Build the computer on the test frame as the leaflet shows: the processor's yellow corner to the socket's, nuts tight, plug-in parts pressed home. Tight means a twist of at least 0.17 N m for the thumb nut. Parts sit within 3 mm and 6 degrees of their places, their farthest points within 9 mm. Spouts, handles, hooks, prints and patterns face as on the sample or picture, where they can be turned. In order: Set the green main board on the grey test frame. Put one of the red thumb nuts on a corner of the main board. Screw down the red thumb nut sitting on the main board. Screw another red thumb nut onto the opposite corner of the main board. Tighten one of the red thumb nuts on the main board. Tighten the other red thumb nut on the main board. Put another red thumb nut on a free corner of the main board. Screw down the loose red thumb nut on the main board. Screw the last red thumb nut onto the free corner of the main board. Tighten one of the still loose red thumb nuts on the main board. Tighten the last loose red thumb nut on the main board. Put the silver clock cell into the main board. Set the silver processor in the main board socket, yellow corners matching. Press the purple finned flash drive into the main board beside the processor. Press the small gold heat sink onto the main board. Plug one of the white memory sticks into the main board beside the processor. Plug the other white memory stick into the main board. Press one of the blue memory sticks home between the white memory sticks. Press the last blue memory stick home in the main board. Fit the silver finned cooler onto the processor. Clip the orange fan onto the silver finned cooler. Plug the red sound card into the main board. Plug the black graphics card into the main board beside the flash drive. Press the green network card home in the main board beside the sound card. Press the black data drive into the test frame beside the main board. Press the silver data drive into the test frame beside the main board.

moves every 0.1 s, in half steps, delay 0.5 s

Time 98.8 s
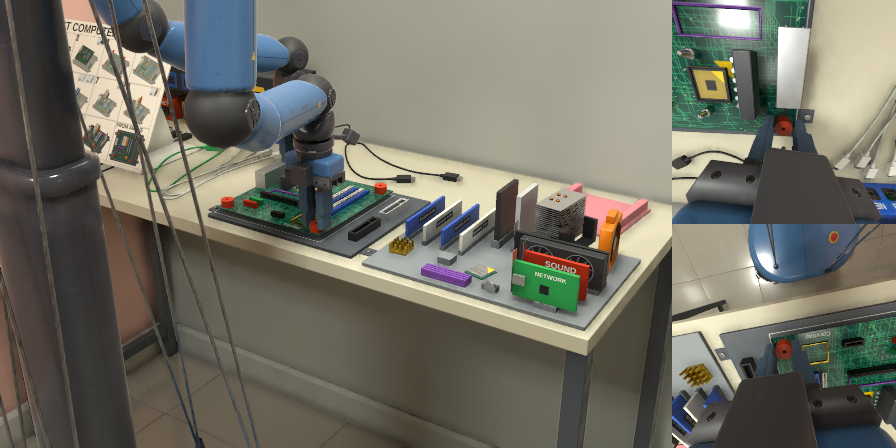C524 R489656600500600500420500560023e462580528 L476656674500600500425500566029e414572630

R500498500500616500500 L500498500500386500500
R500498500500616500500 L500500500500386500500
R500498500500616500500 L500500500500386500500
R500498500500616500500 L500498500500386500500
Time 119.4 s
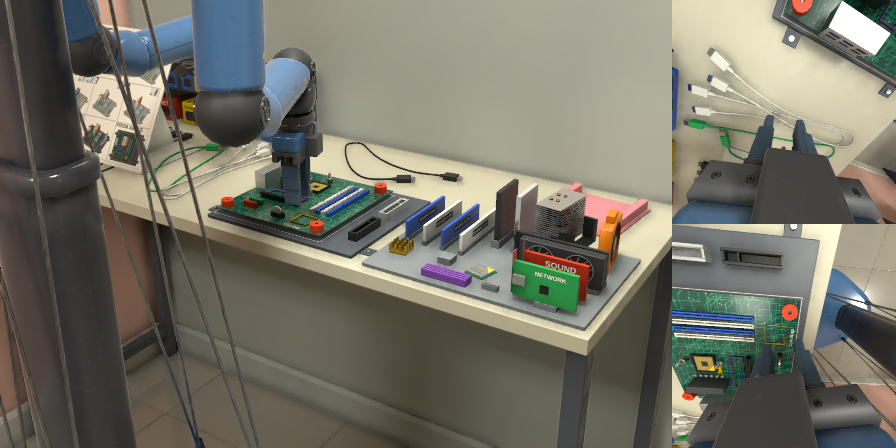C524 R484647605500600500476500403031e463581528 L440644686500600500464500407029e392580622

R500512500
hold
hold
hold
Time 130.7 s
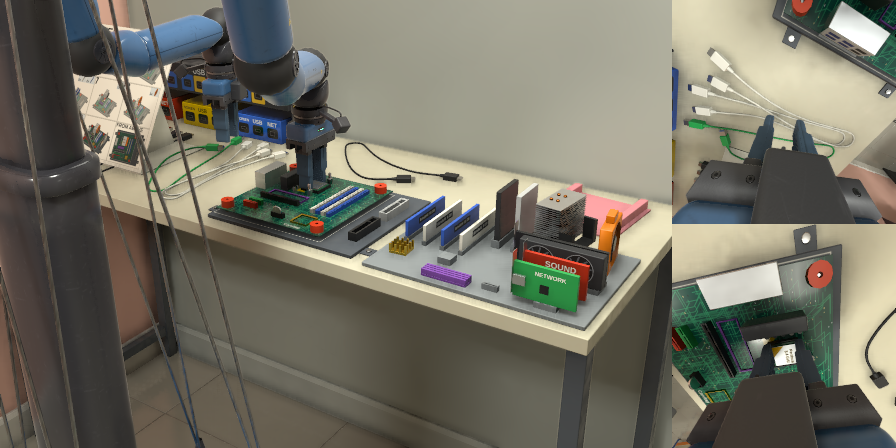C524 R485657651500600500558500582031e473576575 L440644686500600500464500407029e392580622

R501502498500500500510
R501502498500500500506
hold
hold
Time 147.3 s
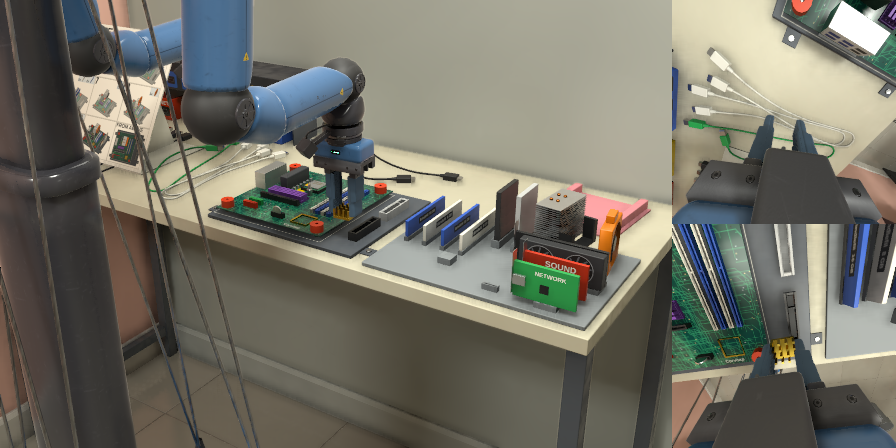C524 R496649602501600499584499445030e461581531 L440644686500600500464500407029e392580622

R496514502
hold
hold
R500500500
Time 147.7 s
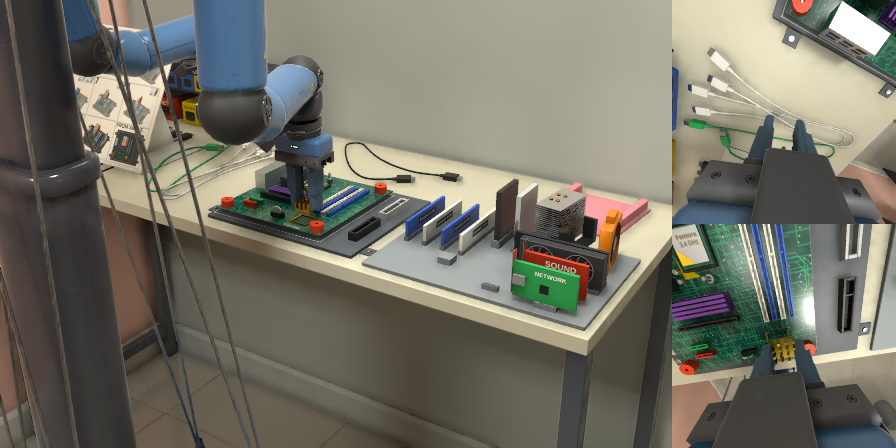C524 R483653611500600499582499443030e465581534 L440644686500600500464500407029e392580622

hold
hold
R500502500
R500504500501500498500
R500506500
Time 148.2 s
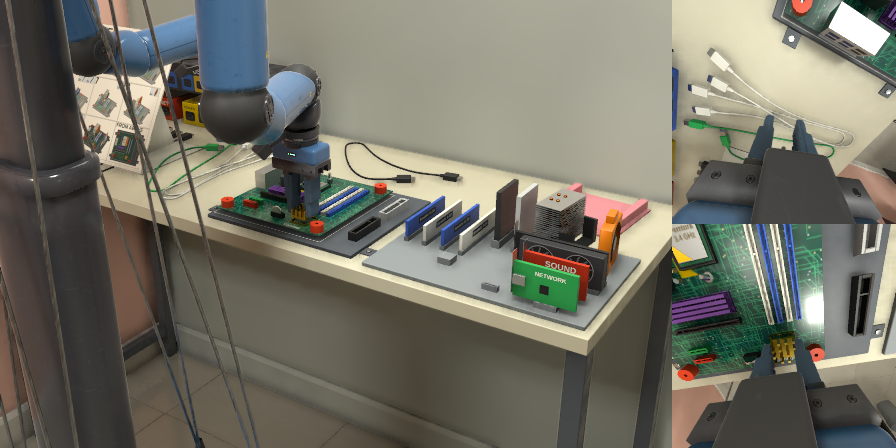C524 R482655611500600500582500443030e466582534 L440644686500600500464500407029e392580622

R500506500
R500506500
R500506500
R500510500
R501514498
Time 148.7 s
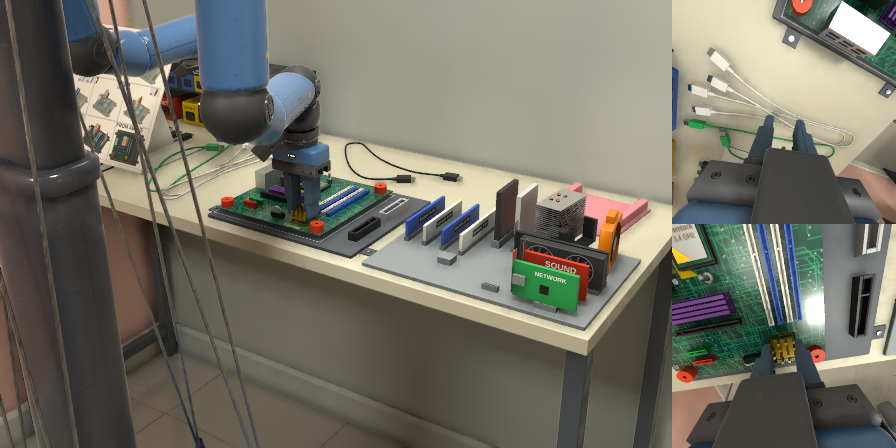C524 R482656611501600500582500443030e466582534 L440644686500600500464500407029e392580622

R499522497
R500530496
R500532496
R500528496
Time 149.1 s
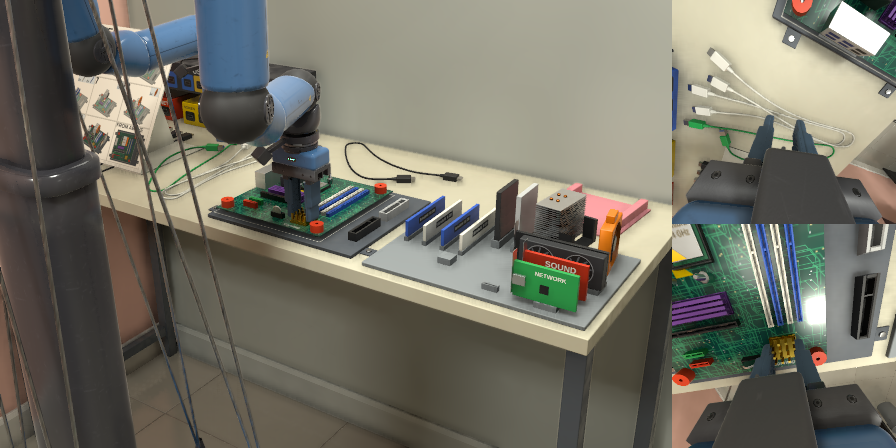C524 R482657611500600500582500443030e466582535 L440644686500600500464500407029e392580622

R499516497
R501504498
R500502500
hold
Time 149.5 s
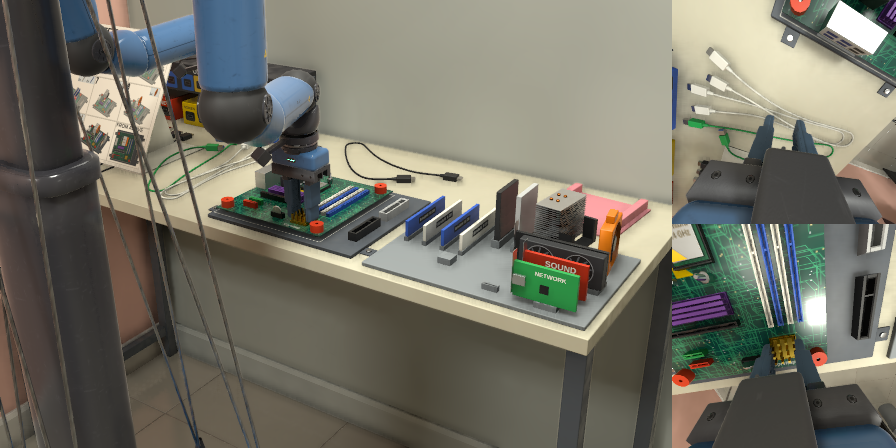C524 R482657611501600500582500443030e466581535 L440644685501600500464500407029e392580622

R500502500
hold
R500502500500500500510
hold
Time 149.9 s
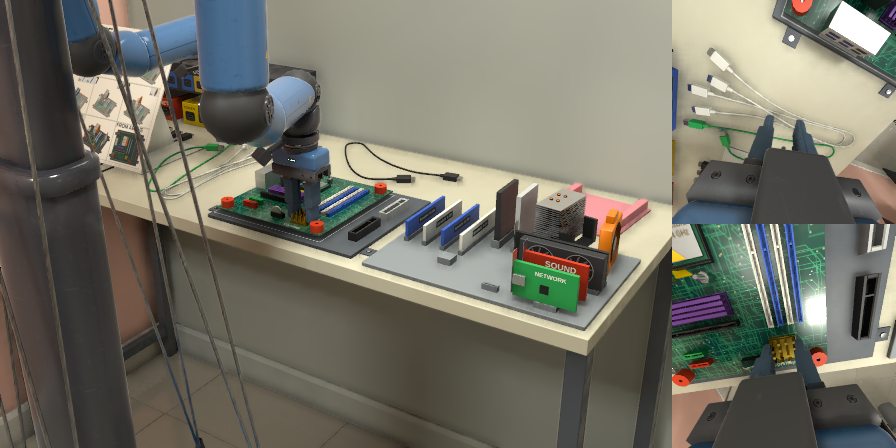C524 R482657611501600500582500443030e466582534 L441644686500600500464500407029e392580622

hold
hold
hold
hold
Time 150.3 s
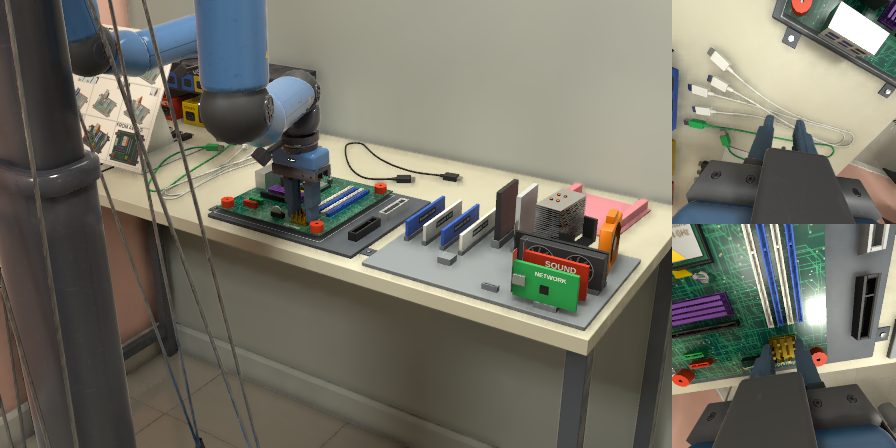C524 R482657611501600500582500443030e466582535 L440644686500600500464500407029e392580622

R500498500
R500486500
R500476500
R498476499
R499480497
R500488500
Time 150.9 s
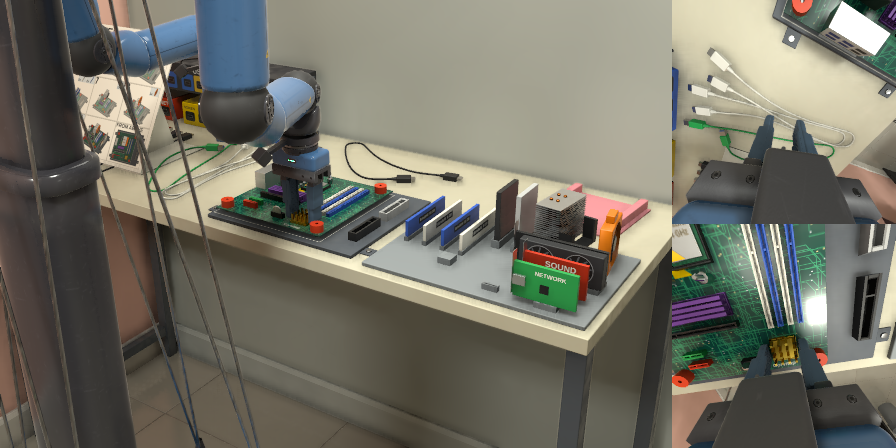C524 R482657611501600500582500443040e466582535 L440644686500600500464500407029e392580622

hold
R500500500
hold
R500498500500500500474 L500498500500500500497
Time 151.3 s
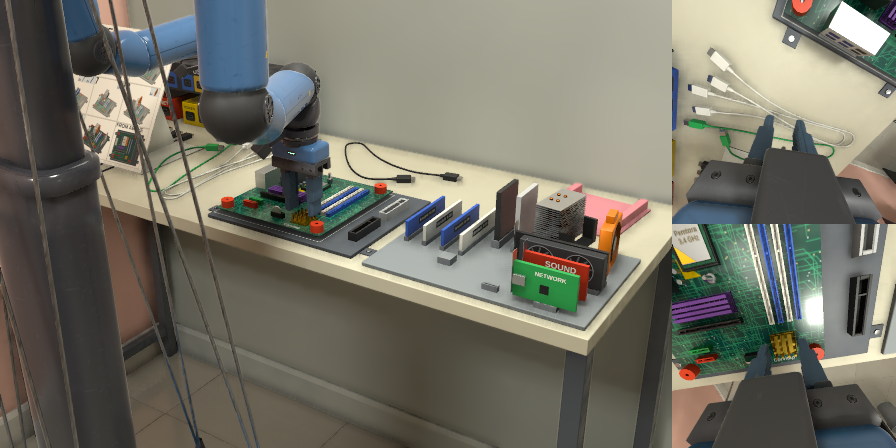C524 R482653611501600500582500443040e465581534 L440644686500600500464500407029e392580622

R503484499 L501484498
R511470497 L505470496498496499500
R539470492 L516472484493484492500
R569474489 L529482470487472486500
R596482486 L542494459480462482500
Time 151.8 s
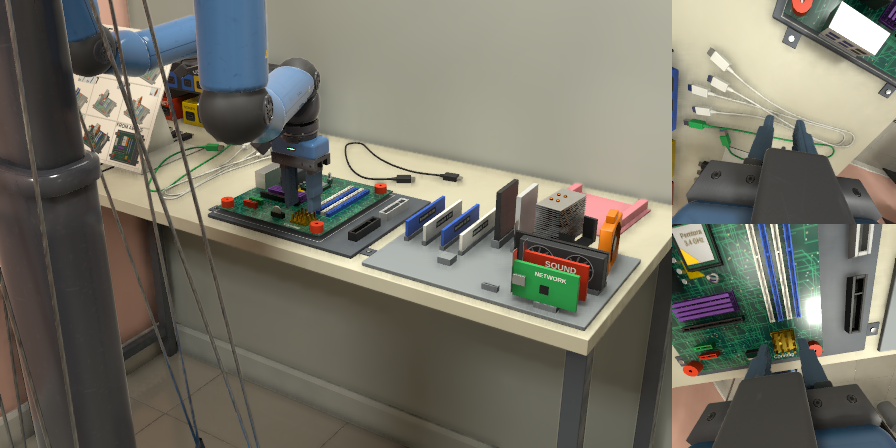C524 R482652611501600500582500443040e465581534 L440644686500600500464500407029e392580622

R613492484 L550502453477456480500
R620496484 L551506451473454480500
R621496482498500499500 L552506449470454480500
R621496482 L552504449467454481500
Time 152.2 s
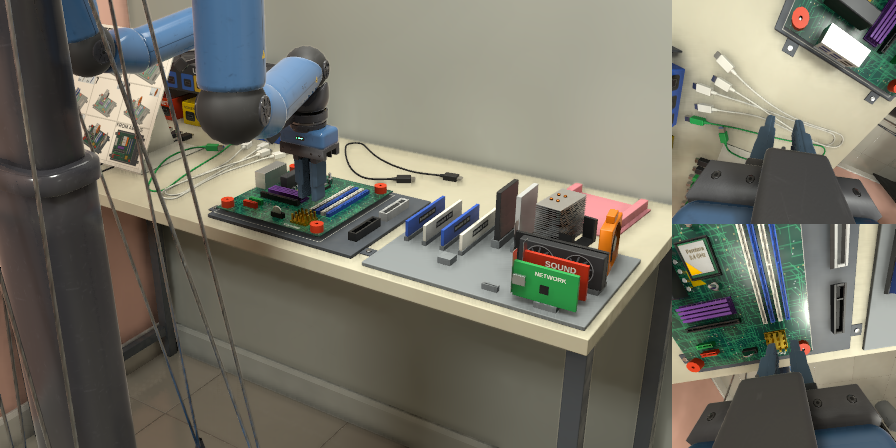C524 R491645610500600501582500443014e464581534 L444638682506600495475497403026e391580622

R619496481 L552504449466454483500
R608498484 L550504450462456485500
R591504486 L550502450461458487500
R562518489 L551502451459460488500
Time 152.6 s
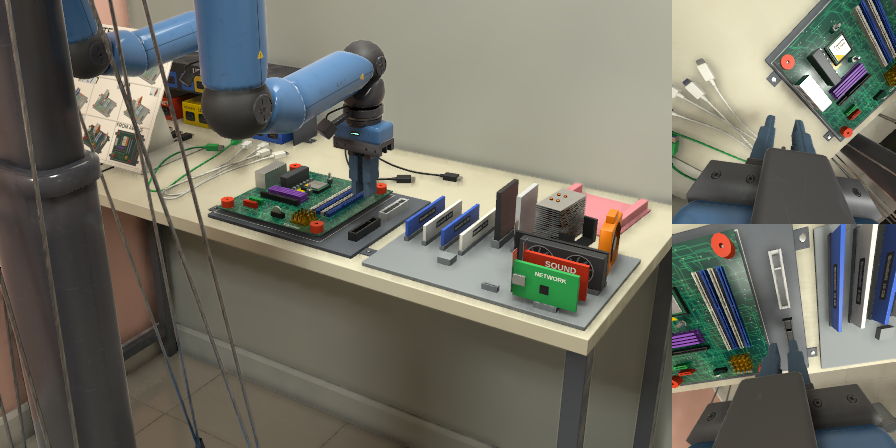C524 R517644606500600500582501443014e467582543 L455639672525595481508478403026e391580620

R533532496 L550502450458462489500
R513526498 L545502454458466492500
R503512499 L540504458460470493500
L532514468467476493500
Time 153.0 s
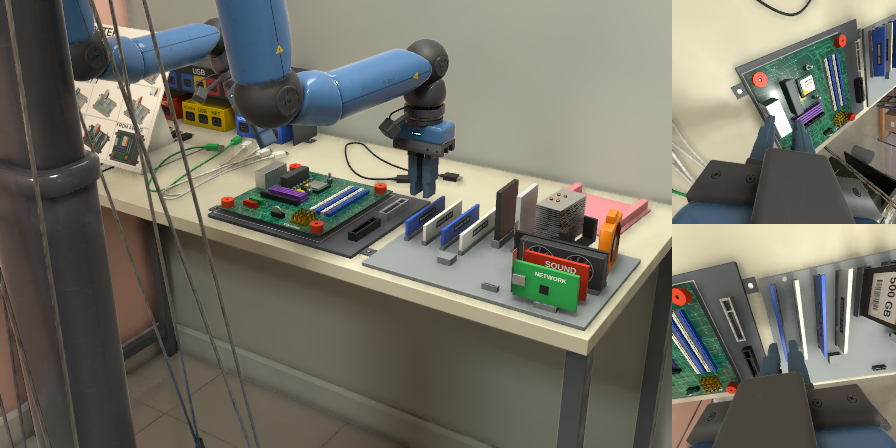C524 R540644602500600500582501443014e478581552 L467640660545584468535451420026e390581618

R499500502 L522526478477484496500
L513528489488492497500
L505524496
R500500500
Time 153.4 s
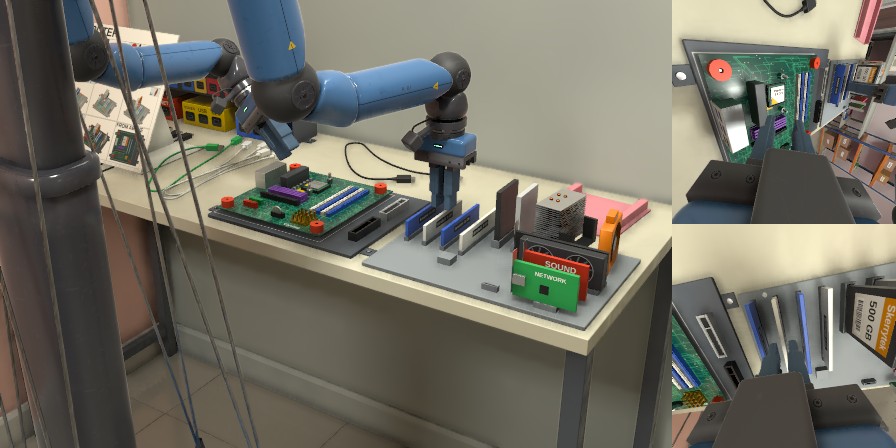C524 R545649602500600500582500443014e481581554 L477641650559568457549427452026e390581618

L498504499
hold
hold
R500512500 L500498500
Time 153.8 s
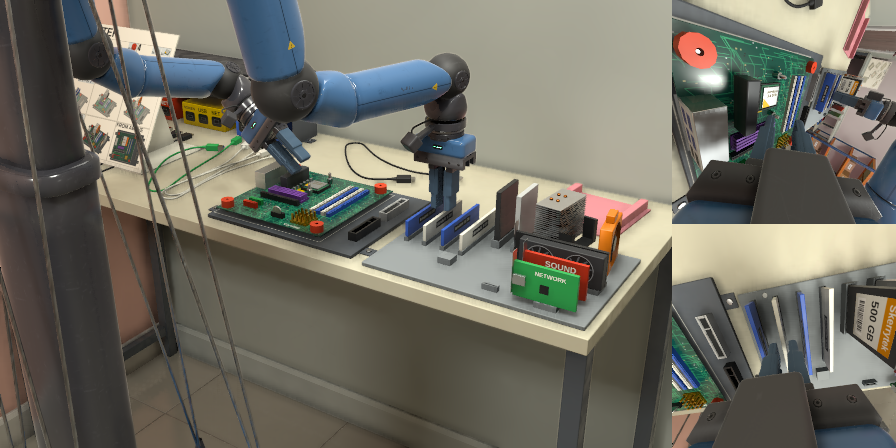C524 R545649602500600500582500443014e481581554 L481647647564562455551421465026e392580619

R500524500
R500524500
R500520500
hold
